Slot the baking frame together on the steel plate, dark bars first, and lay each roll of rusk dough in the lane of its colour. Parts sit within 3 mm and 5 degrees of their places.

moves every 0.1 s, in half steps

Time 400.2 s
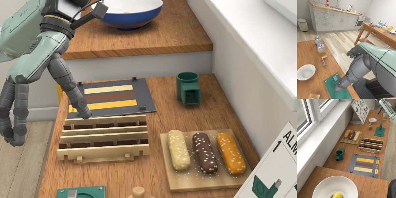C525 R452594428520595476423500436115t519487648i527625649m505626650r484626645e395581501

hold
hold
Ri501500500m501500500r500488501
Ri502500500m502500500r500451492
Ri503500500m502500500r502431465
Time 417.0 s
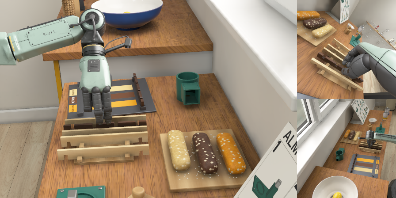C525 R462642524500600493505493400011t519541649i530571650m508571650r486548580e374592533

R500520500
R500518500
R498514500t500502500i501498500m500498500
R500510500t500505500i501495500m500494500
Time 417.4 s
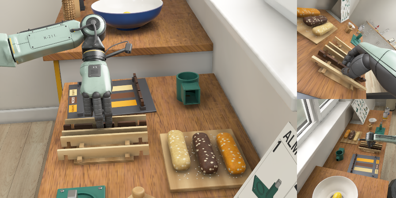C525 R462646524500600493505493400009t519542649i531570650m508569650r486548580e374592533

R500508500t500505500i500495500
Rt500500499i500494500m501500500
R500508500t500503499i499498499m500499499
Rt501508497i499497498m499497498r500500498
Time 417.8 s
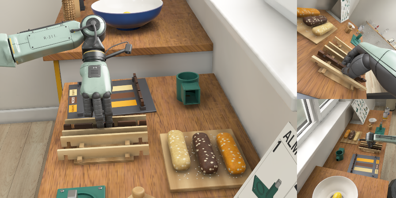C525 R463646524501600493505493400005t519542649i531566650m508567649r486548580e374592533

Rt501513497i499496498m499495499r500500496
Rt501513496i499495498m500495498
Rm500495498r500500496
Rt501511497r500500497
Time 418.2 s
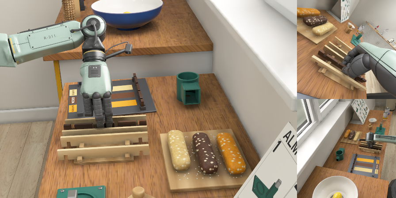C525 R463646524500600493505493400003t520544648i531567650m508566649r486548575e374592533

R500502500r500500497
R500496500r500501497
R500486500
R500474500r500501497
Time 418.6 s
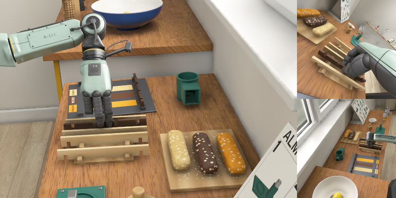C525 R463644524500600493506493400003t520544649i531567650m508567650r486549571e374592533

R500466500
R500462500r500501497
R497466505500496500500
R494472511500490500500
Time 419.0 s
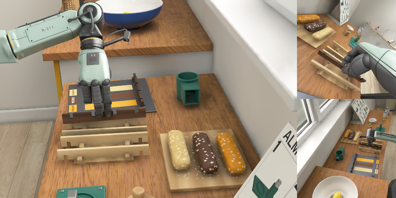C525 R462636525501600494508494401003t520544649i531567650m508567650r486550568e374592533

R490480520500480500500r500501499
R484486530500472500500
R479492537500468500500
R479494539500466500500
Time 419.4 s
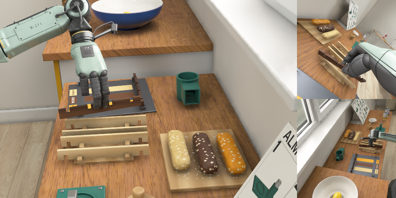C525 R459633532502600494529493404003t520544649i531567650m508567650r486551567e367593532

R480496541500464500500
R480498541500464500500
R480500541500464500500
R480500541500462500500
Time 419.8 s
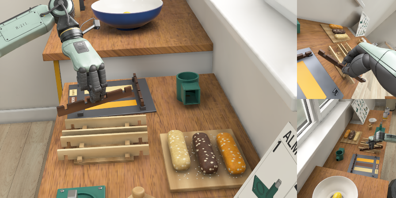C525 R455633541504600494554493416003t520544649i531567650m508567650r486551567e358595530

R480500541502462500500
R478500539502464500500
R479500539500464500500
R480498541500464500500
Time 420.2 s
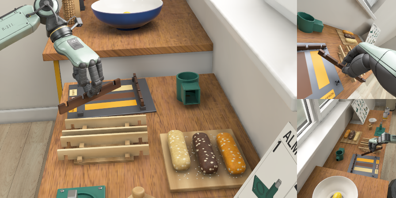C525 R450633550505600495575492435003t520544649i531567650m508567650r486551567e350595526

R480500541502464500500
R479500539502464500500
R479500539502464502500
R479498539500464500500
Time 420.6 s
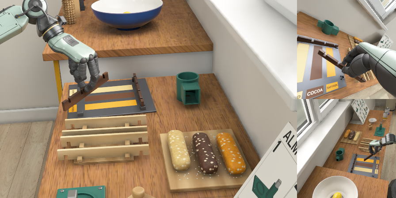C525 R446633559506600497590493458003t520544649i531567650m508567650r486551567e344595522

R480498541500464500500
R480500541502464500500
R480500541502464500500
R479500539502464500500
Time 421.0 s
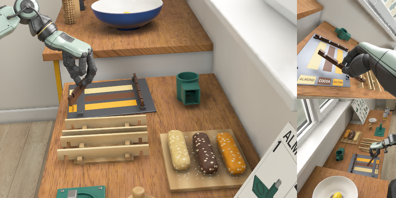C525 R442632568507600498598492481003t520544649i531567650m508567650r486551567e340595519

R479502539500464502500
R479504539500464502500
R483508534502470500500
R487512525502476500500
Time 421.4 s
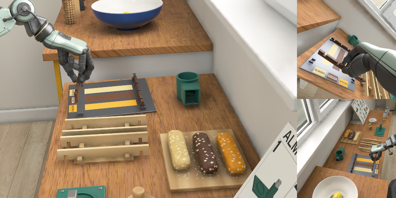C525 R438634577507600500599493509003t520544649i531567650m508567650r486551567e338594516

R491518516502484500500
R495524507502492500500
R498526502
R500522500
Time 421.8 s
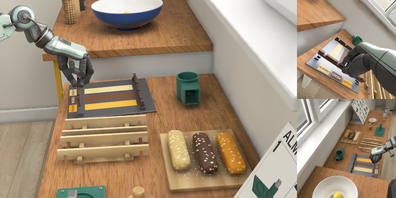C525 R437639578507600501599493515003t520544649i531567650m508567650r486551567e337594515

R500518500
R500512500
R500506500
hold
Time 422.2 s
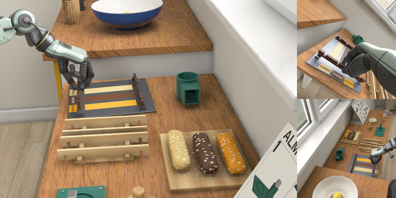C525 R437641578507600501599492515003t520544649i531567650m508567650r486551567e336594515

R500502500
hold
hold
hold
R500502500497498505500
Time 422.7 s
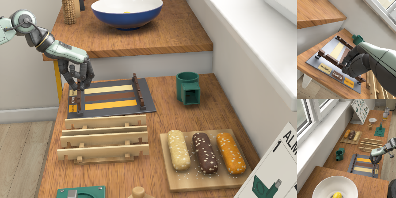C525 R437641578507600501599492514003t520544649i531567650m508567650r486551567e336594515

R502506500493498507500
R504506499495500505500
R502506500498500502500
R500508500
